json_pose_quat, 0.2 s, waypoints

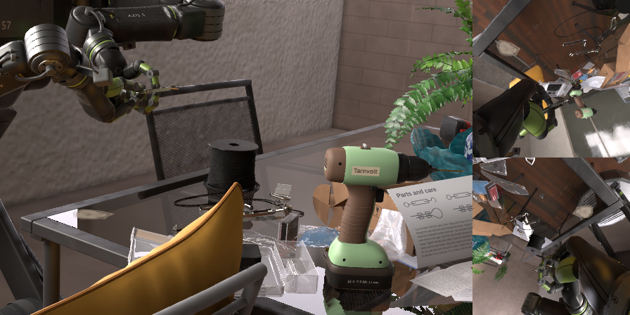R 460 -43 243, 1 100 10, -16 10 -98, 0, tips 15 40 124, 17 52 125, 6 44 68, -10 40 61, -21 40 55. L 467 8 241, 100 2 3, -4 13 99, 0, tips 16 -36 106, 19 -53 108, 6 -45 62, -10 -43 56, -22 -41 51. Camera 1436 -1062 481, -57 78 -24, 80 60 7
{"right": {"position": [0.460, -0.043, 0.243], "rotation": [0.738, -0.670, 0.060, 0.055], "gripper": 0.000, "thumb": [0.015, 0.040, 0.124], "index": [0.017, 0.052, 0.125], "middle": [0.006, 0.044, 0.068], "ring": [-0.010, 0.040, 0.061], "little": [-0.021, 0.040, 0.055]}, "left": {"position": [0.467, 0.008, 0.241], "rotation": [0.533, 0.453, 0.528, 0.481], "gripper": 0.000, "thumb": [0.016, -0.036, 0.106], "index": [0.019, -0.053, 0.108], "middle": [0.006, -0.045, 0.062], "ring": [-0.010, -0.043, 0.056], "little": [-0.022, -0.041, 0.051]}}

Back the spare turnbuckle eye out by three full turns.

{"right": {"rotation": [0.739, -0.669, 0.056, 0.052], "thumb": [0.016, 0.046, 0.122], "index": [0.017, 0.047, 0.123], "middle": [0.006, 0.045, 0.066], "ring": [-0.010, 0.041, 0.060], "little": [-0.021, 0.040, 0.054]}, "left": {"rotation": [0.534, 0.453, 0.528, 0.481], "thumb": [0.018, -0.047, 0.100], "index": [0.022, -0.041, 0.100], "ring": [-0.011, -0.043, 0.055], "little": [-0.021, -0.041, 0.051]}}
